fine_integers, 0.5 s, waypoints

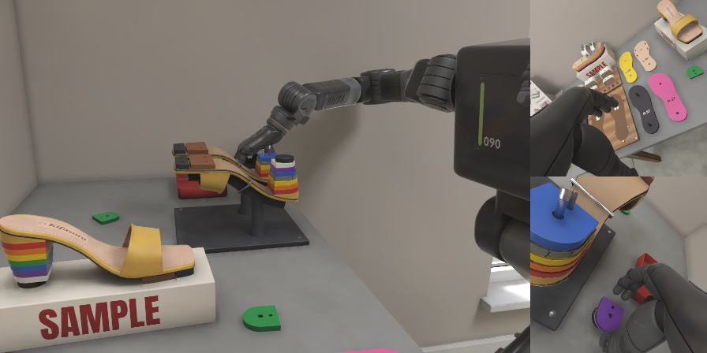R 387 -445 42, 0 0 -100, 99 -12 0, 56, tips 15 11 124, 24 82 125, 6 82 125, -10 40 66, -22 39 59. L 324 264 316, 0 0 -100, -100 0 0, 96, tips 15 12 123, 21 -106 124, 4 -106 125, -13 -107 122, -28 -104 102. Base. Camera 708 535 343, -32 -91 -27, -94 33 1
38672,-44523,4243,-23461,-20883,-36,5589,1462,1143,12448,2364,8241,12522,624,8223,12528,-966,4000,6575,-2157,3887,5927,32436,26356,31600,22216,-22202,-21,9600,1506,1200,12308,2108,-10567,12423,400,-10620,12530,-1252,-10689,12155,-2813,-10438,10222,0,0,0

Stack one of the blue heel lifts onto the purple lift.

38722,-41361,15243,-23460,-20962,-26,5660,1466,1084,12448,2361,8281,12522,620,8264,12530,-968,4008,6504,-2146,3936,5957,32452,26372,31560,22211,-22199,-15,9600,1506,1199,12309,2108,-10565,12424,400,-10619,12530,-1252,-10689,12154,-2813,-10437,10222,-55,32,-1
